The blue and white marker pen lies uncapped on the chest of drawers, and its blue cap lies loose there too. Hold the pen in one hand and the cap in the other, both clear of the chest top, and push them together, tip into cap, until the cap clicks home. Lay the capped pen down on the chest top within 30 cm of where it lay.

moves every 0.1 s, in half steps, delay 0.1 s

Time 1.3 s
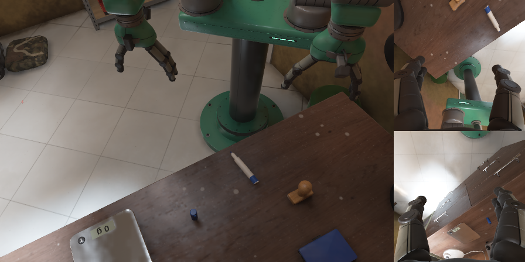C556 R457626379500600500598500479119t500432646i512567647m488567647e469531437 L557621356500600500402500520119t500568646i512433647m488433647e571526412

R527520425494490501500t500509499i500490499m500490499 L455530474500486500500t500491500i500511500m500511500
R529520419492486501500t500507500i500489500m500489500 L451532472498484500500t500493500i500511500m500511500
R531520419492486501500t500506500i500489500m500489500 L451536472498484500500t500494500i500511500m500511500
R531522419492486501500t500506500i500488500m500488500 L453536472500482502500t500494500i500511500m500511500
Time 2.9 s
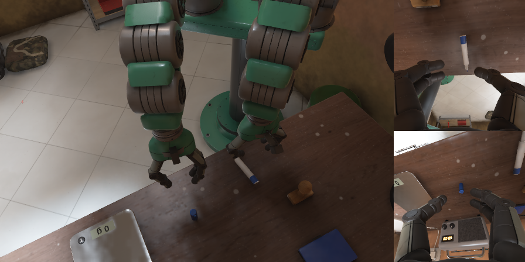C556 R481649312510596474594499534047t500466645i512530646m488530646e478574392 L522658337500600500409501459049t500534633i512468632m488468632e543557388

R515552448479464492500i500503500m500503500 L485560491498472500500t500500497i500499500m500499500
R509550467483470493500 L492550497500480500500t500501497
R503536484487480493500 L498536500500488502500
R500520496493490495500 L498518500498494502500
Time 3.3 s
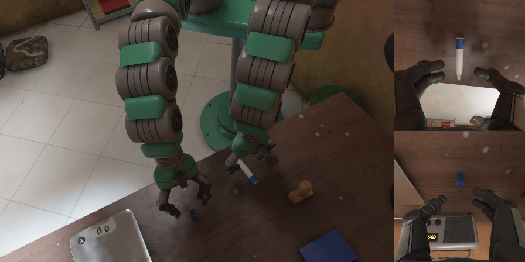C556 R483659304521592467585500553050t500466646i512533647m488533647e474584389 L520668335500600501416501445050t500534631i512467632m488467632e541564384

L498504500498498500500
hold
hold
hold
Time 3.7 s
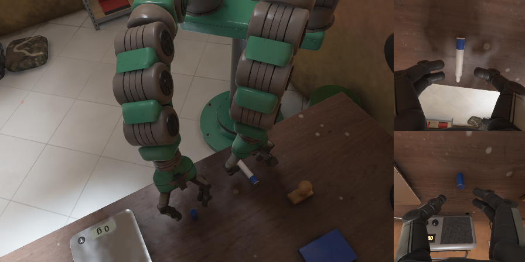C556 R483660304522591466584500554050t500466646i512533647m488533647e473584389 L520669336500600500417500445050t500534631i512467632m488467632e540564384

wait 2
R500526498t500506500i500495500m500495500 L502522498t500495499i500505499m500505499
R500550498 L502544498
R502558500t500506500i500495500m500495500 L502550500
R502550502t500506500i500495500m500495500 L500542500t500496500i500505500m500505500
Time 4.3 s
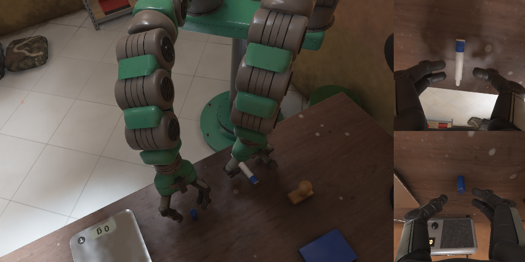C556 R483666303522591466584500554042t500471646i512529647m488529647e473588388 L520675335500600500417500445042t500530630i512471631m488471631e540569383

R500538502t500506500i500495500m500495500 L500530500t500494500i500505500m500505500
R500524500t500506500i500495500m500495500 L500520500i500505500m500505500
R500512500t500506500i500495500m500495500 L500512500i500505500m500505500
R500506502t500506500i500495500m500495500 Lt500498500i500505500m500505500
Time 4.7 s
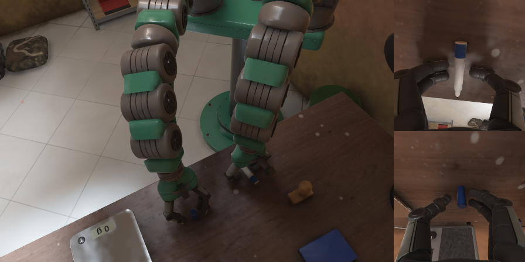C556 R483673303522591466584500554029t500478646i512524647m488524647e473591387 L520681335500600500417500445031t500524630i512476631m488476631e539572381

Rt500506500i500495500m500495500 Lt500498500i500505500m500505500
Rt500506500i500495500m500495500 Lt500497500i500505500m500505500
Rt500506500i500495500m500495500 Lt500497500i500505500m500505500
Rt500506500i500495500m500495500 Lt500496500i500505500m500505500
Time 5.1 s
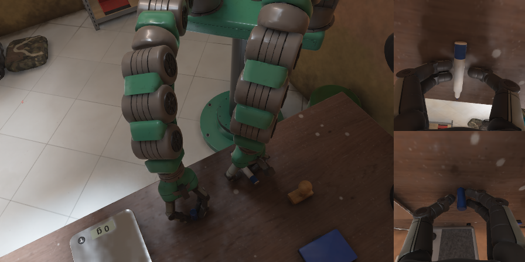C556 R483674303522591466584500554016t500485646i512518647m488518647e473591387 L520681335500600500417500445023t500522630i512482631m488482631e539572381

Rt500506500i500495500m500495500 Lt500496500i500505500m500505500
Rt500502499i500499500m500499500 Lt500496500i500505500m500505500
Rt500512494i500492496m500492496 Lt500501500i500505500m500505500
Rt500522487i500483492m500483492 Lt500495496i500504497m500504497
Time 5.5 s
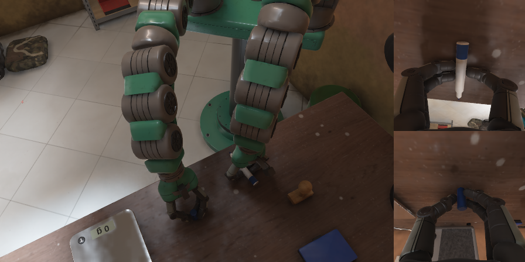C556 R483673303522591466584500554010t500488646i512516647m488515647e473591387 L520681335500600500417500445015t500519630i512487631m488487631e539572381

Rt500529482i500477489m500477489 Lt500487492i500509494m500509494
L500502500t500482489i500512492m500512492
Rt500525485i500477489m500481491
Ri500476489 Lt500483490i500513493m500513493
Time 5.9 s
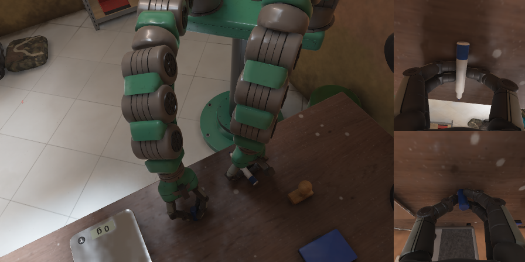C556 R483674303522591466584500554004t500492644i512515646m488512645e473591387 L520681335500600500417500445012t500517628i512489629m488489629e539572381

R500498500 L500496500
R497480510 L498482498
R494458521500502496500 L494464497500498502500
R483440534502508482500 L485448491503488512500
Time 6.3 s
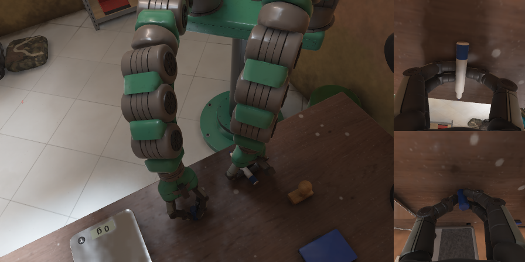C556 R483671305523591466584499554005t500492644i512515646m488512645e472586390 L520678335500600500417500444011t500517629i512489629m488489629e540570382

R472430543507514465500 L475442486504478524500
R462430550508516457500 L464444481505474528500
R458430550504516455500 L458448478505474530500
R455432552502518456500 L452452476503472530500
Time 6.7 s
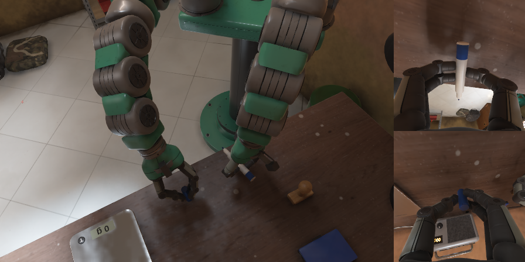C556 R477657314540584465586477545005t500492644i512515646m488512645e457575399 L513667332484599501427489432011t500517629i512489629m488489629e547564380

R455438554502518456500 L447458475501472530500
R453440553500516456500 L445462475499474528500
R457446552500516454500 L444466477497474528500
R462456546498516454500 L444470479495472529500
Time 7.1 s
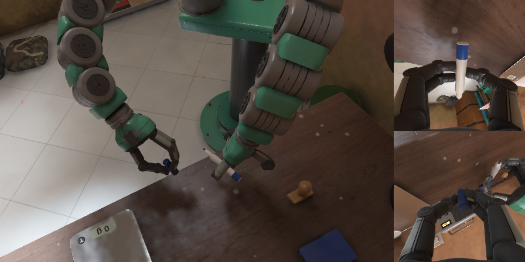C556 R469643326560568458580451534005t500492644i512515646m488512645e440571413 L501658326464593497446476419011t500517629i512489629m488489629e550562380

R467462537494518454500 L448474481493472529500
R478476528492518455500 L454478484491472529500
R490486519490518457500 L459480490491474529500
R501500510493514465500 L470486497492478521500
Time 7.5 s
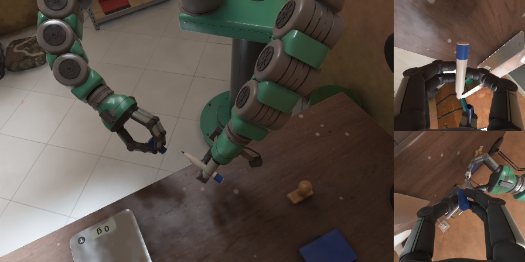C556 R463636333572543446564428528005t500492644i512515646m488512645e428577425 L490652322447583483470463412011t500517629i512489629m488489629e552561383

R510506501494508476500t500524486i500475488 L482492500493484515500
R506506497497504488500 L492498503
L496500502498498502500
hold
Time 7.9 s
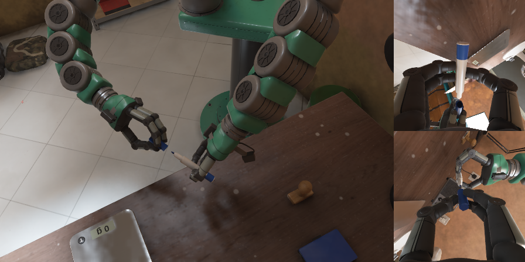C556 R465636333574530440554420527005t500492644i512514646m488512645e426582427 L486651322441577476482458411011t500517629i512489629m488489629e553561385

L500498500
hold
hold
hold
R502502500502496500500 L498498500
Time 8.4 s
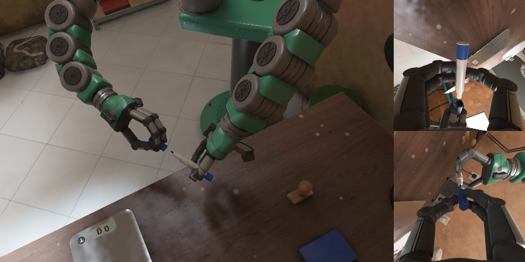C556 R465636333574530440554420527005t500492644i512514646m488512645e426582427 L486650322441577475482458411011t500517629i512489629m488489629e553560385

R504502500504492500500 L496498500
R504504498504490500500 L496498502
R506504499504492500500 L496496502
R508504497504494500500 L492494503
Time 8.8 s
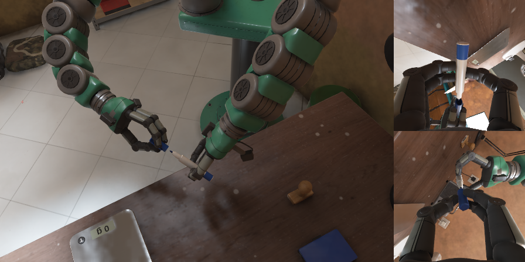C556 R466637333578532446552419528005t500492644i512514646m488512645e427583423 L485650323441577475482458411011t500517629i512489629m488489629e552560385

R508504495 L490494505
R510506495 L490494505
R510506495 L490494505
R510506495 L490494505
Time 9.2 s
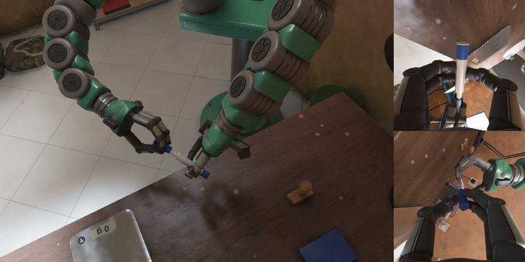C556 R468638332578532447552419528005t500492644i512514646m488512645e428584422 L483649324441577475482458411011t500517629i512489629m488489629e551559386

R510506495 L490494505
R510506495 L490494505
R508506495i500475487 L490494503
R508506497 L492494503
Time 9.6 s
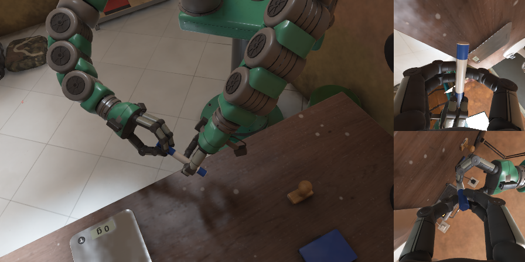C556 R469639331578532447552419528004t500492644i512514646m488512645e429585421 L482648324441577475482458411011t500517629i512489629m488488629e549559387

R512506495 L490494505
R514506495 L490494505
R516508495 L490494505t500483488i500513494m500513494
hold
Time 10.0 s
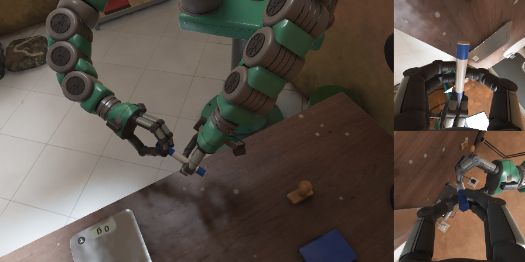C556 R469639331578532447552419528004t500492644i512515645m488512645e429585421 L481647325441577475482458411011t500517629i512489629m488488629e549558387

Rt500525484i500478490 Lt500483489i500514493m500514493
hold
hold
R510504499 L496498502
R504502502 L500500500
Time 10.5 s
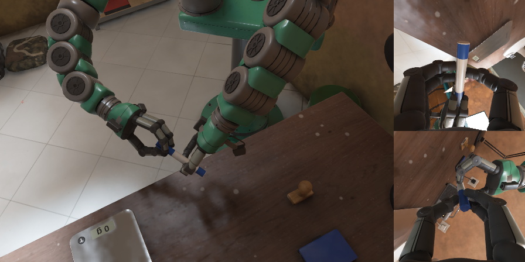C556 R469639331578532447552419528004t500493643i512516646m488512645e429585421 L481647325441577475482458411011t500517629i512489629m488489630e550559387

R502500500 L504502500
R500498500 L506502497
R498498502 L504502498
hold
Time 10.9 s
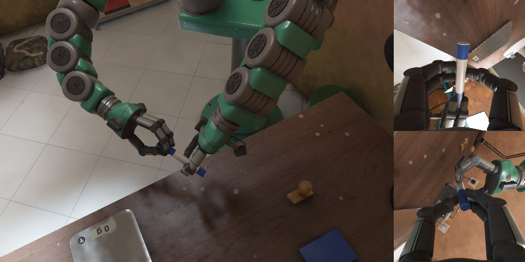C556 R469639331579532447552419528004t500493643i512516646m488513645e429584421 L482648324441577475482458411011t500517629i512489630m488489629e550559387

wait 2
Rt500513494i500488496m500489496
Rt500501500i500499500m500499500 L502500498
R496496500t500499500i500501500m500501500
Rt500499499i500501499m500501499
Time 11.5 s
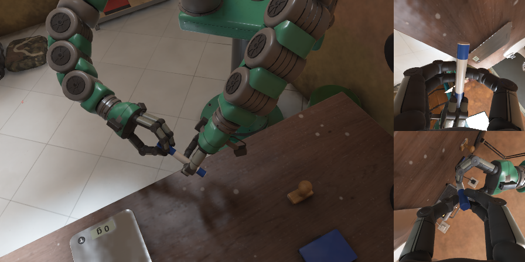C556 R469639331578532447552419528007t500491644i512517647m488514646e429584421 L482648324441577475481458411011t500517629i512489630m488489629e550559387

Rt500499499i500502499m500502499 L502500500
Rt500499499i500502499m500503499
Rt500488500i500509500m500510500
R498500502t500484501m500512501
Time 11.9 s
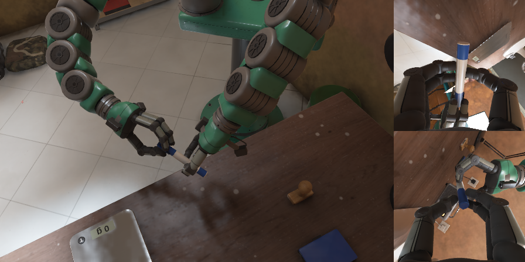C556 R469638331578532447552419528013t500489643i512520646m488517645e429584421 L482648324441577475482458411011t500517629i512489630m488489630e550559387

R489494507t500488502i500505501m500508502 L506504495
R477488512t500495501i500500501m500501501 L511510493
R465480517t500499501i500498500 L519514490
R460474520i500498500 L521514490500502498500
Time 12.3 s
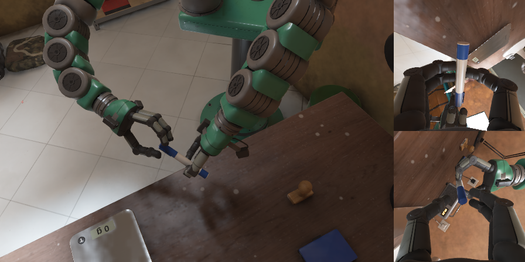C556 R465637333578532447552419528033t500475645i512526647m488525647e426583424 L484649323441577475482458411011t500517629i512489630m488489630e552560385

R464476519 L519510490499508492500
R471480517 L513508491500516482500
R467478517 L511512489501524472500
R462476520 L511520487503530466500
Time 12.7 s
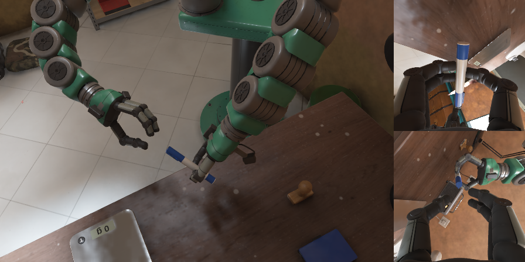C556 R458632337578532447552419528032t500475645i512524647m488524647e422580428 L488651321447582480471460413011t500517629i512489630m488489630e549561383

R467480517 L511528485503532464500
R477486514 L510530483503532464500
R489494507 L509538485503530464500
R496498502 L507542485501532464500
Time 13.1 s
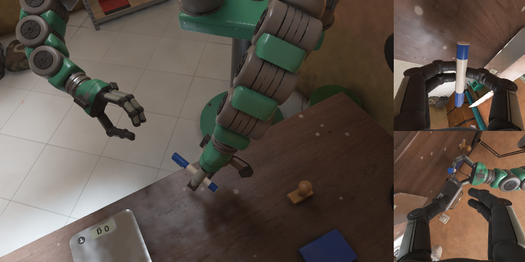C556 R451628341578532447552419528032t500475645i512524647m488524647e419578431 L490657318467594491442473423011t500517629i512489630m488489630e540570375

L505552486503532464500
R500500500 L505556486503530466500e451586468
L501562490501528470500e446584479
L501564492502524474500
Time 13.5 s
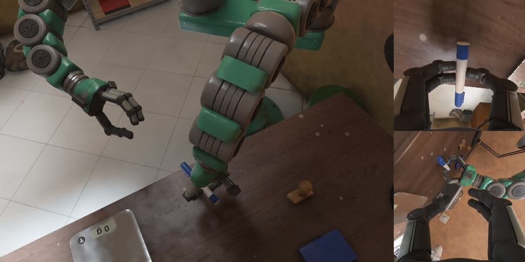C556 R451628341578532447552419528032t500475645i512524647m488524647e419578431 L492669316492600498422492439011t500517629i512489630m488489630e530587369

R500500500 L502554496501514484500
L500542500
L498528498
L498518498
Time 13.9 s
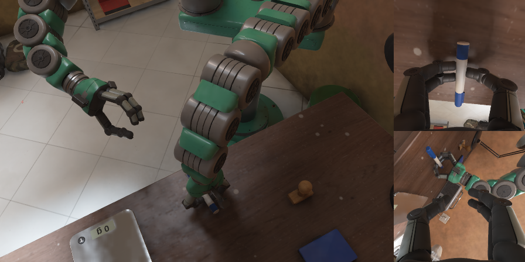C556 R451628341578532447552419528032t500475645i512524647m488524647e419579431 L493679315501600499416500446011t500517629i512489630m488489630e526597367

hold
hold
hold
hold
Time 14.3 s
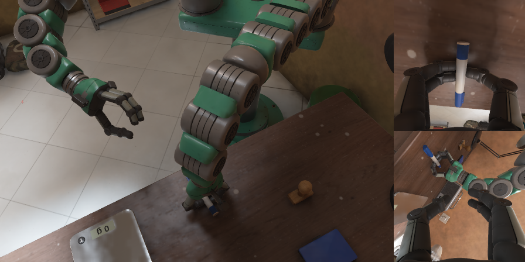C556 R451628341578532447552419528032t500475645i512524647m488524647e419579430 L492681315501600498416500445011t500517629i512489630m488489629e526597367

Lt500487492i500511494m500510495
Lt500495498i500504499m500504499
Lt500501500i500500501m500500501
Li500499500m500499500
Lt500501499i500498499m500498499
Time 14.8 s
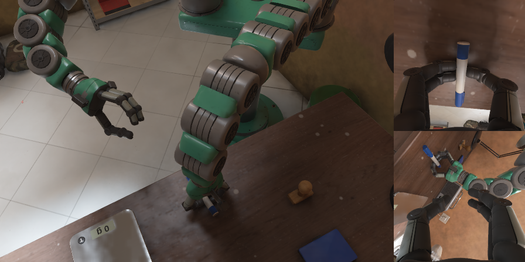C556 R451628341578532447552419528032t500475645i512524647m488524647e419579430 L492681315501600498416500445014t500519630i512488631m488488631e526597367

L500498500t500501499i500498499m500498499
Lt500505500i500493500m500493500
L500496502t500510500i500488500m500488500
L500478502t500506500
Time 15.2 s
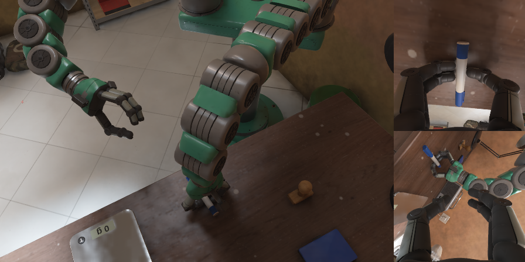C556 R451628341578532447552419528032t500475645i512524647m488524647e419579430 L493680315501600498416500445022t500522629i512483630m488483630e526597367

L502456504t500502500m500494501
L507432511
L512420519
L514430523i500500501
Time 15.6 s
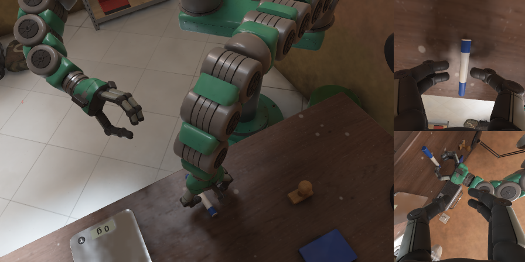C556 R451628341578532447552419528032t500475645i512524647m488524647e419579430 L493669317501600498416500446035t500527629i512475630m488475631e527586371

L512452521
L507474513
hold
hold
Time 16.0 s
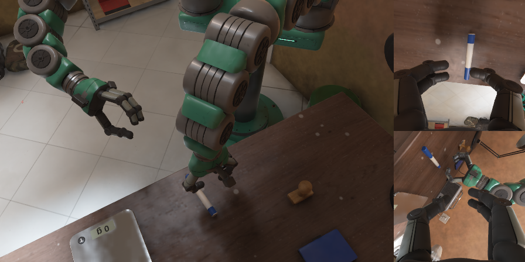C556 R451628341578532447552419528032t500475645i512524647m488524647e419579430 L496661320501600498416499446035t500526629i512475631m488475631e529578374

hold
hold
hold
hold
